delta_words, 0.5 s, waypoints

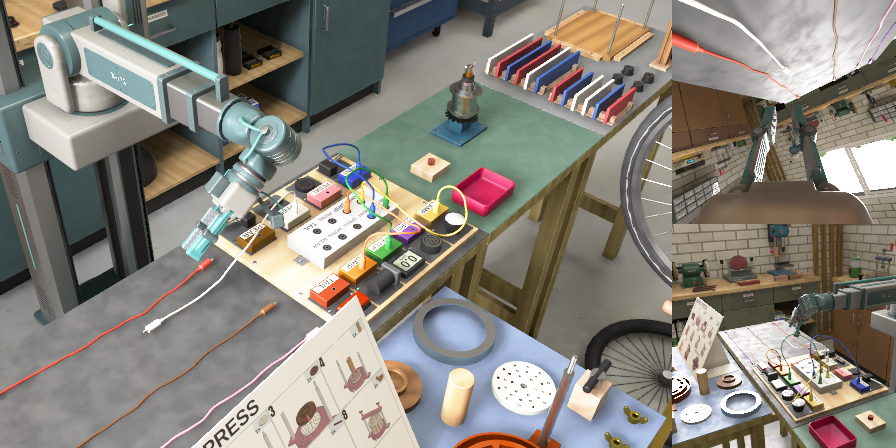R -203 840 951, -58 63 -51, 40 -33 -86, 20. Camera 960, 3 63 77, 100 -5 0

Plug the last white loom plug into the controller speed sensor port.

R left 48 down 86 near 55 tipaway 7 ccw 21 tipleft 22
